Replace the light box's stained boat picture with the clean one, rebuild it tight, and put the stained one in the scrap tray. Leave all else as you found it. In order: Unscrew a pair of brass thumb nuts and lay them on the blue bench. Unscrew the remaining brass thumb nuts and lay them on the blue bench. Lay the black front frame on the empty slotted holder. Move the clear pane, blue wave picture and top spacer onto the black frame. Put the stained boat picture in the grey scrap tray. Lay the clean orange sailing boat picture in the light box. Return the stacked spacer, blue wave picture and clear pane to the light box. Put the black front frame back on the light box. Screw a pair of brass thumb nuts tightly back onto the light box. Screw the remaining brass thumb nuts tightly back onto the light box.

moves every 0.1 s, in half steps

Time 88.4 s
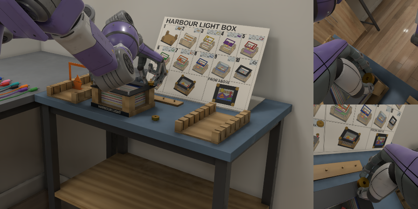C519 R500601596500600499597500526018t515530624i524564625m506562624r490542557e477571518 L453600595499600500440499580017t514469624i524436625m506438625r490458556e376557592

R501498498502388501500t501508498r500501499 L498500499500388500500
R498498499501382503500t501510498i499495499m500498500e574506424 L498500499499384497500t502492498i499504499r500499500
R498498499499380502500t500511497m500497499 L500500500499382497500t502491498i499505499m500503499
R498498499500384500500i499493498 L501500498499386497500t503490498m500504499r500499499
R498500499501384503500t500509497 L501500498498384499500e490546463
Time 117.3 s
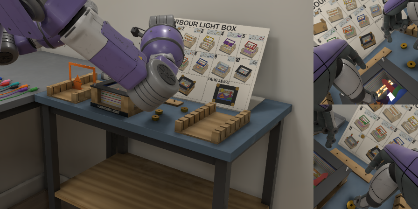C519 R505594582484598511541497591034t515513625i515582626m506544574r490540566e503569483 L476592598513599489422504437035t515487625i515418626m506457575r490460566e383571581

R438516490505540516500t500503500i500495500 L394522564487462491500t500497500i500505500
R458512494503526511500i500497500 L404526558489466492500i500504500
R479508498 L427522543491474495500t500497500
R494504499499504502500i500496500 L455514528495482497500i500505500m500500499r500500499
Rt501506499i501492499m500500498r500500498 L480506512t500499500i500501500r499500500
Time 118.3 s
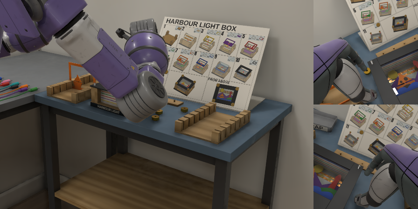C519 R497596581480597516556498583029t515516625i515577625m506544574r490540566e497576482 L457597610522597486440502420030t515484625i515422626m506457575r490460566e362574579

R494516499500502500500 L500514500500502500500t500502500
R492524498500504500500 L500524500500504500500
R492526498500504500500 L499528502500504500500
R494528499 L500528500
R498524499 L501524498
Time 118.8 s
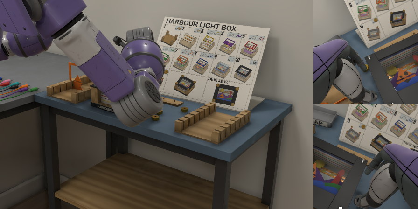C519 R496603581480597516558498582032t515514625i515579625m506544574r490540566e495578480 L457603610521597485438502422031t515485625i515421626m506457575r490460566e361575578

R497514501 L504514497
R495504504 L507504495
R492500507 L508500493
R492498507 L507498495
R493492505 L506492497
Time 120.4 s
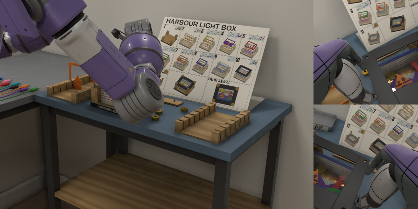C519 R495597581480597516559498581032t514514624i514579625m506544574r490540566e495577483 L458597609521597486439502421032t515486624i515421625m506457575r490460566e363574579

R517480493t503500500 L525480484
R538474479i502500501 L547476471
R557476469 L566476460e563498501
R570482462502496501500 L579482454498500499500e573498498
R575490461i502499500 L584490449i502500500
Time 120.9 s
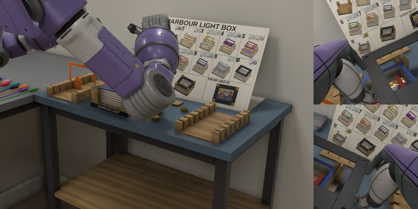C519 R509592574481597516558498582032t515514624i515579626m506544574r490540566e501573477 L472592601521597485439501421032t515486624i515421625m506457575r490460566e375574579

R578496460t504500500 L584496447501500498500
R575498461 L584496449501500498500
R576498459500496500500t504501500 L586498448i502500501
R576498459i502500500 L586500448498500499500t503501500
R577502462502496501500 L584502449
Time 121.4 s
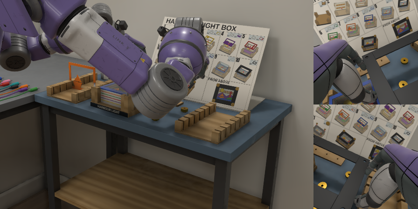C519 R530591562480597515557498582032t515514624i515579626m506544574r490540566e507567466 L493592589521597485440501420032t515486624i515420626m506457575r490460566e395573574

R575508461i502500500 L584506449501498498500i502501500
R572518463 L581516450e564482473
R568530466i502500500 L578528451e555472486
R553552472500496500500 L562550460e539472496
R537564481 L548562469e526478498
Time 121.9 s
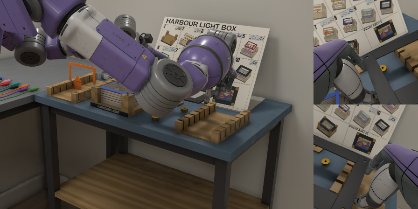C519 R548600552480597515555498583032t515514624i515579625m506544574r490540566e509564460 L510600579521597487441502419032t515486624i515421625m506457575r490460566e410568568

R521558491t503501501 L532556478e518484500
R509542496 L520540483t503500501e512488502
R502520501 L512518490e506492501
R496508503 Le504496500
Ri501500500
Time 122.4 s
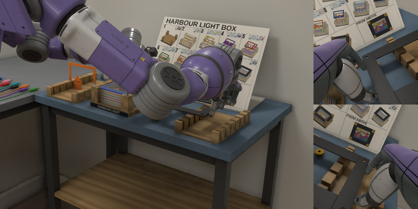C519 R551607551480597515555498583032t515514625i515579625m506544574r490540566e508565461 L513608577521597487442502419032t515486625i515421625m506457575r490460566e412565569

Rt503501500
hold
Li502500500 B500499500
Lt503499499 B501494500
Rt502501499 B502486500
Lt502500499 B503478500
L509498491498500499500 B503472500
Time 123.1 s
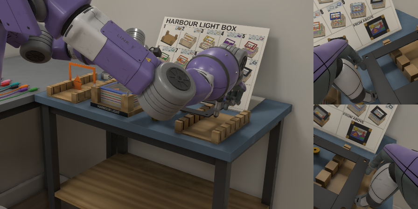C519 R556607549481597515555498583032t515515624i515580625m506544574r490540566e512565458 L518607575522597487442502419032t515485624i515420625m506457575r490460566e417565567

Rt503500500 B503470500
B503471500
Lt502500501 B503474500
B503481500
B501490500
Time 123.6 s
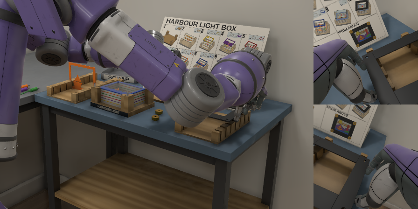C519 R569607541480597515555498583032t515514624i515580625m506544574r490540566e525565451 L531608568522597487442502418032t515486624i515421625m506457575r490460566e429565560

Ri501499501 Li501500501
hold
hold
hold
hold
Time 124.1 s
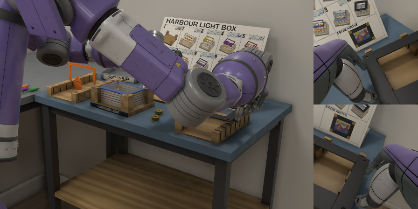C519 R569607541480597515555498583032t515514624i515579626m506544574r490540566e525565451 L531607568522597487442502418032t515485625i515420626m506457575r490460566e430565559

hold
hold
R493512505t503500501i502500500 L504510493i502501500
R494522506501498503500 L503520495500502500500e502498501
R494526506 L503524495i502501499e502494505
R495518504t504498500i502502499 L505516496t503503499i502499499e502492505
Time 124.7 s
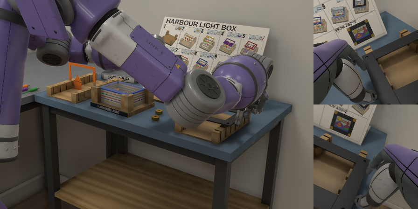C519 R569611541480597515555498584032t515514625i515579626m506544574r490540566e525566452 L531611568521597487442502419032t515486625i515421626m506457575r490460566e430565560

R496512503 L502508496t502503500e498494508
R500504500i502503500 L498500499t502503500i501498500e496492512
R504498497t503498500 L495500502t502503500e493492514
R506498497 L494498503i501498501e493492514
Rt501499500i500501500 L495500502500502500500t500501500e495496509
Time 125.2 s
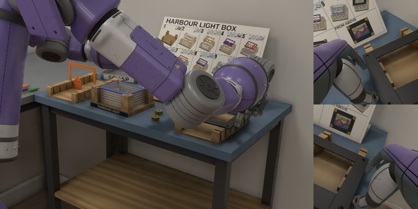C519 R569612541479597515554499584036t518512625i517582625m506544574r490540566e525567452 L530612568522597487442502419037t517489624i516418625m506457575r490460566e429563563

Rt498500500i499500500 Lt499499500i499500500
R500498500t497501500i498499500 Lt498498500
hold
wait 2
R500494500 L500494500
R500486500 L500486500
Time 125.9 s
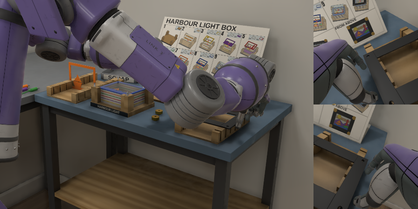C519 R570611541479597515554499584035t515512625i515581625m506544574r490540566e525566452 L529612568522597487441502419035t515488624i515419625m506457575r490460566e428563563

R500474500 L500472500
R497462501t500502500i500497500 L496462503t500498500i500503500
R478448511t500508500i500492500 L480448512t500492500i500508500
R453438525t500511500i500488500 L460438524t500488500i500512500
R427430540t500511500i500489500 L436430539t500489500i500511500e441480555
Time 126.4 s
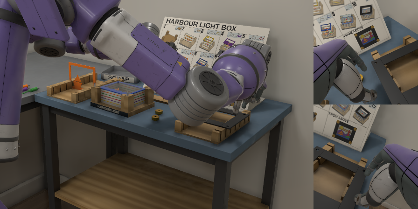C519 R565600543479597515554498584025t515519625i515574626m506543574r490540566e526564451 L525600570522597487441502419025t515481624i515425625m506457575r490460566e425560568

R408422551500502500500t500501500i500498500 L418424547500502500500t500501500i500501500m500500499e426474563
R398424555t500501499i500498499m500500499r500500499 L410422550t500501500i500501500r500500499
R396426556t500503500i500498500m500500501r500499500 L409424552t500498500i500503500r499500500
R395440557499502502500t500502500i500497500m500500499r500500499 L406440554499502502500t500496500
R388460561 L399460558499504502500t500495500m500500501r500500501e402476536
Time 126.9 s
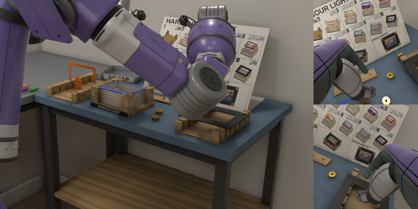C519 R539581558480597516556498583016t515525625i515568625m506543574r490540566e526565461 L502581584522597487440503420017t515477624i515432625m506457574r490460566e404554582

R380492563500502500500t500502500m500500501r500501500 L395492562t500499500m500499500r501500500e389484525
R382524564i500499500m500500501 L397522561t500499500m500500501e386496510
R388550561r500500501 L402550557500502500500i500501500m500500499r500500499e388504497
R393562556500502500500 L406560554500502500500
R396566556 L407566552t500499500i499500500m500500501r499500500
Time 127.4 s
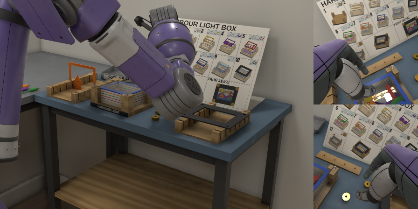C519 R509588574480597516557499582014t516526625i515567625m506543574r490540566e515574479 L475588600521597486438502421015t515475624i516433625m506457573r490460565e374553585

R408560551 L417560546500502500500m500500501r500500501
R428546539502500501500 L437546537
R454530523 L460528524
R481514510 L483514511
hold
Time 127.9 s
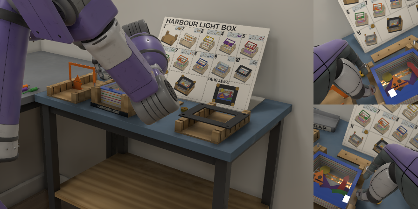C519 R492598583480597516558498582014t516526625i515567625m506543574r490540566e504579486 L461598608521597486438502422014t515474624i515433625m506457574r490460566e361552582

R500500500
hold
R500502500t499497500i499503500 L500502500t499502500i500498500
R500508500 L499508497
R499518502i500502500 L500518496
R499526502 L502526496t500501500i500499500
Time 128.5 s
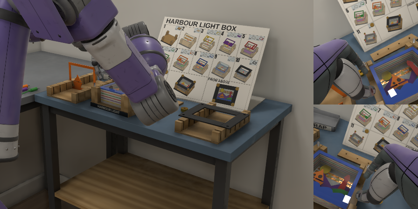C519 R492600583480597516558498582018t515524625i515570626m506543574r490540566e504580486 L461600608521597486438502422017t515476624i515431625m506457574r490460566e361553581

R497530501 L501530498
R498526499 L500526500
R498520499 L500520500
R496512503 L504512497
R494504506 L507504495
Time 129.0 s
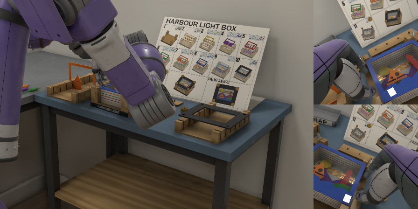C519 R492606584480597516558498582018t515523625i515569626m506543574r490540566e502581484 L461606607521597486438502422017t515476624i515430625m506457574r490460566e361555580

R492500507 L507500495
R493498505 L507498495
R494492503 L507492495
R496482503t501500500 L506484497
R496474503 L505474496e500484509
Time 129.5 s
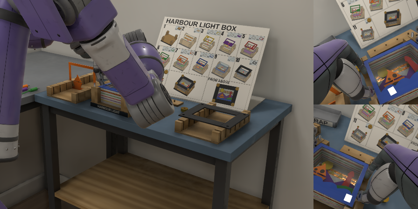C519 R491605585480597516558498581018t514524625i515570625m506543574r490540566e502581486 L462605607521597486438502421017t514476624i514430625m506457574r490460566e362555580

R495470502 L505470496i501500500
R495464502e510488515 L505466496t502500500
R495464502t502500500 L503466495
R496476503 L505476496498502499500t502501500
Lt502501500i501500500
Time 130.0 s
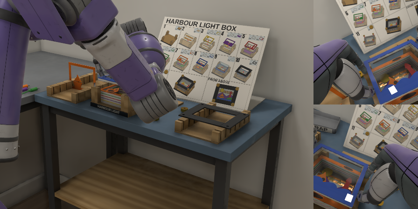C519 R491597585480597516558498581018t514524624i515570625m506543574r490540566e504579488 L462597607521597486438502421017t514476624i515430625m506457574r490460566e362552582

Ri501501500 L505498496
Rt503501500 Lt502501500
R497498501 L506498494
R507496495 L517496489t503501500
R524494488 L534494479i502500500
R547492475 L556490466t503500501
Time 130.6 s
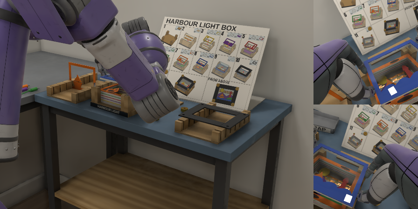C519 R494596583480597516558498581018t514524624i515570625m506543574r490540566e506578487 L465596605521597486438502421018t515476624i515430625m506457574r490460566e364553582

R568488466i501500500 L575488456
R577486462t503500500 L587486451500500500500t501500500i500501500m500500499r500500499
R578486460500496500500 L588488449t500499500i500502500
R578490460t504500500 L586490448499500497500e587514499
R578494460 L586494448499500497500m500500499r500500499e587510494
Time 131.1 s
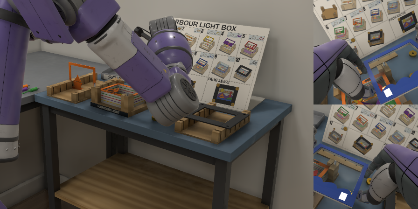C519 R514594573480597516557498582018t515524624i515570625m506543574r490540566e515575474 L485594594521597486439502421017t514476624i514430625m506457573r490460565e384558583

R581502459 L588502449e589512486
R578508460501496503500 L588508449500500500500e588514479
R578518460 L586516448e588514474
R578522460 L586522448499500497500e584512470
R577528462 L584528449499500497500t501500500e580512465
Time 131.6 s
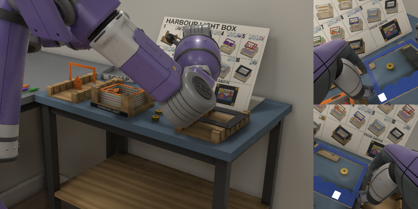C519 R535597561479597515556499583018t515524624i515570625m506543574r490540566e522570461 L506597582521597486440501420017t514475624i514430625m506457573r490460565e406561577

R576530463 L583530451e580510461
R572534461500498500500i500500501 L582532453501500498500e577506457
R569530464 L578530455
R555524473 L562522460
R536518483502498501500 L543516471
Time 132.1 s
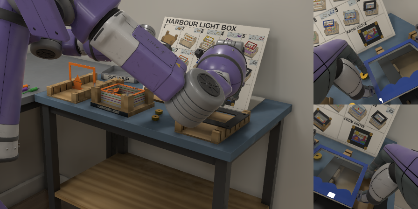C519 R554604551479597515555499583018t515523624i515570626m506543574r490540566e525566454 L525605572521597487441502419017t514475624i514430625m506457573r490460565e424562567

R515508492 L525508484
L512502490
Ri500500499
Rt504501500
R495502504 L504500493
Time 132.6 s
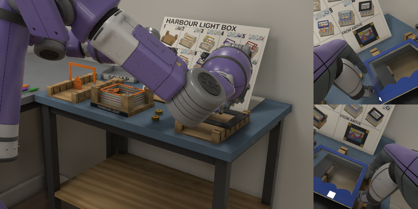C519 R557605550479597515555498584018t515523624i515569625m506543574r490540566e525566453 L527606571521597487441502419017t514475624i514430625m506457573r490460565e426562565

R495512502500500500500 L504510493
R495522502t504502500i501501500 L504520493
R495526502 L504524493
R496520503t504500500i501503500 L504518493
R500512500t504499500i501504501 L499510497t501501500i501501500
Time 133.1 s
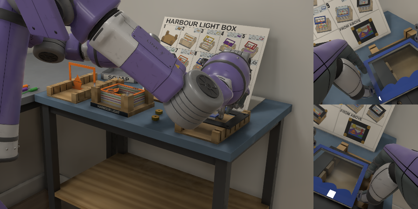C519 R557610550480597515555498584018t515524624i515570625m506543574r490540566e524567453 L527610570521597487441502419017t514475624i514430625m506457573r490460565e426564564

R504502497i500504501 L496500500t501502500i501499500m500500501r500500501
R505488496t503498500 L495488502t501503500
R505476496 L494478503i500498500
R504470497t499499500i499499500 L496472503i500499500m500500501
R503472499t497500500 L499472502
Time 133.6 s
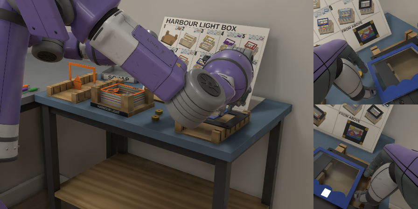C519 R558607549479597515555498584022t518522624i515574626m506543574r490540566e525566453 L526607571522597487441502420021t515478624i515428625m506457574r490460566e425564565

R502482501 L500480500
R500492500
Rt499500500
R500500500
hold
Lt500504501i500495501
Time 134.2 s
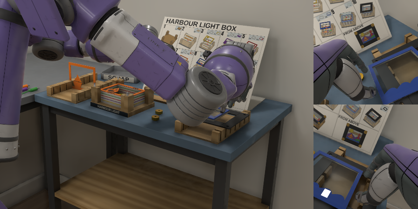C519 R558604549479597515555498584021t515522624i515573626m506543574r490540566e526565453 L526604571522597487440502420021t515478624i515428625m506457574r490460566e425563566

Lt499514502i499484502
Lt500525501i500473500
Lt500528498i500473497
Lt501521496i501482496
Lt500511497
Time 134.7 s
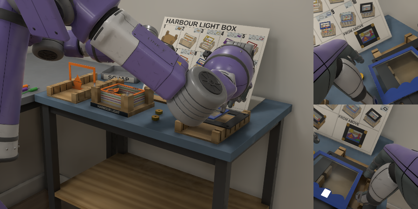C519 R558604549479597515555498584021t515522624i515573626m506543574r490540566e526565453 L526604571522597487440502420067t515509624i515398625m506457574r490460566e425563566

hold
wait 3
Rt500494501i501507501m499501508
Rt500483502i503518501m499507527
Rt500472500i507527500m498533546
Rt500472498i506524498m501557542
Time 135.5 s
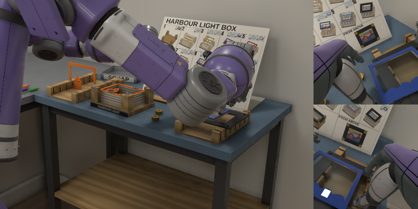C519 R558604549479597515555498584050t515506626i518591627m505550602r490540566e526565453 L526604571522597487440502420070t515512623i515397625m506457574r490460566e425563566

Ri503514497m501548524
Ri503506498m501531504
Rm501515499
Rm500509499
hold
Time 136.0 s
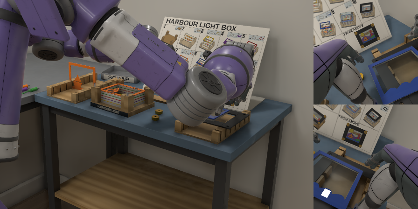C519 R558604549479597515555498584096t515488623i523602625m506605625r490540566e526565453 L526604571522597487440502420070t515512623i515397625m506457574r490460566e425563566

hold
hold
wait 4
R500492500t500509501i500498500m500496500 L486494504501500503500t500492502i499503501e491494513
R500480500t500514501i500493500m500490500 L468486510502498505500t500486502i499509501e477494522
R500464500t500517501i500491500m500487500 L439474517503496506500t500485500i499512501e455496533
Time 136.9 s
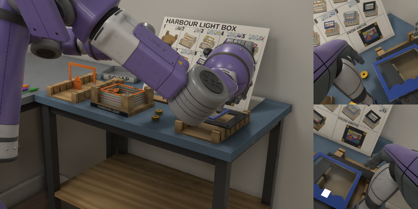C519 R558601549479597515555498584085t515498624i523597627m506600625r490540566e526565453 L521602572520597488441502419057t515502625i515404626m506457574r490460566e423562568

R500456500t500514500m500487500 L413466524506496510500t500488496i500510498e437496541
R500462500t500514500i501492499m500488500e513482498 L395464528507496513500t500491491i500508492e426492542
R500474500t500514500i500490499m500488500 L387470530506496514500t501488483i501510485e419490541
R500486500t500513500i500489499m500488500 L382484530508496515500t501491486i501510484e413490535
Rt500511500i500488500m500488500 L378498533508496515500t501489490i502510489e410492529
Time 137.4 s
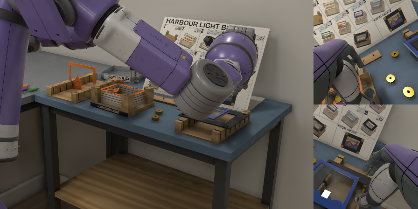C519 R558594549479597515555498584047t515519624i523582625m506580625r490540566e528561452 L492595580509599496444502417030t516485608i516422610m506457574r490460566e403560579

Rt500509500i500487500m500488500 L387510530508496515500t501490497i502510496e413494519
Rt500508500i500488500m500488500 L397518527506496514500t501489499i501510499e419494511
Rt500501500i500489500m500494500 L423516521505496512500t500496500i500501500e440494507
Rt500502500i500496500m500495500 L450510512502498508500t500503500i500499500m500500499
Rt500502500i500496500m500497500 L477504506t500503500i501504500m500499500
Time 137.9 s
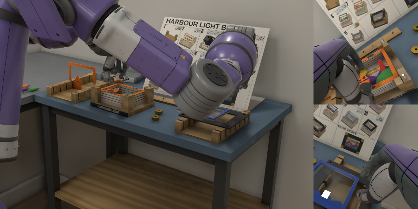C519 R558594549479597515555498584026t515526624i524567625m506567625r490540566e528561452 L471598586500600500446501416019t517477607i517429608m506457574r490460566e384559582

Rt500501500i500502500m500499500r500500499 Lt500499500i500505500
Ri500499500m500499500r500499500 Lt500496500i500505500
Rt500501500r500500499 Lt500496500i500503500
Rt500501500i500499500 Lt500496500i500502500
Rr500501500
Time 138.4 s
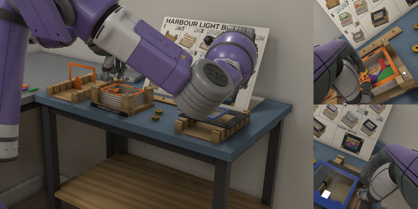C519 R558594549479597515555498584023t515528624i524566625m506566625r490540565e528561452 L471598586500600500446500416012t517473607i517435608m506456574r490460566e384559582

Rr500500501 L500506500t500501499i500501499
Rt500501500 L500516500t501499499i501503499m500501499r500500499
Rr500500499 L499528502i500501500m500501500r500500501
L499538502i500502500r499500500
Rt500499500i500499500r500500501 L501540503i500498500m500500501r500500501
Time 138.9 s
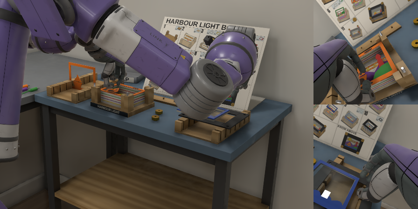C519 R558594549479597515555498584022t515529624i524566625m506566625r490540565e528561452 L471605586500600500446500416009t518471606i518437607m506457574r490460566e383561581

Rt500499500r500500501 L500536500
L500528500
L500518500
L500512500
Lt500500501
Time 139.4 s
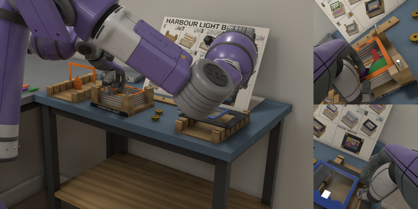C519 R558594549479597515555498584023t515528624i524565625m506566625r490540566e528561452 L471611587500600500446500416010t518471606i518435607m506457575r490460566e382563579

hold
Lt500499500i500501500
Lt500495500i500504501
hold
Li500505500
Lt500498500i501505500
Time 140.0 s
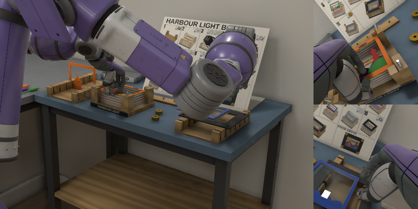C519 R558594549479597515555498584023t515528624i524565625m506566625r490540566e528561452 L471611587500600500446500416003t518467607i518440608m506457575r490460566e382564579

Li501505500
Lt500502500i501505500
Lt500503500i500505500
Lt500503500i500505500
Lt500498499i500501499m500500499
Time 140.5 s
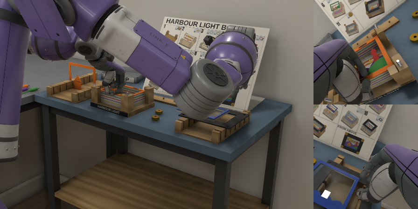C519 R558594549479597515555498584023t515528624i524565625m506566625r490540566e528561452 L471611587500600500446500416002t518469606i519447608m506457575r490460566e382564579

Lt500494498i500503497m500500497r500500498
Lt500491497i501504496r500500497
Li501505497m500500497
L500496500i501506497m500500497r500500497
L499494502m500500497r500500497
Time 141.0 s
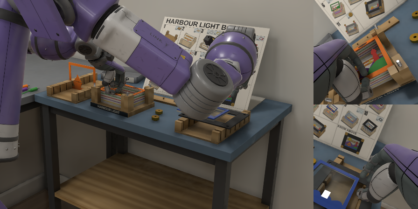C519 R558594549479597515555498584023t515528624i524565625m506566625r490540566e528561452 L471610586500600500446500416000t517466606i519446608m507457570r490460562e382563579

L499490502t501494497m500500497
L500490500m500500497r500500497
hold
L500498500m500500497r500499497
hold
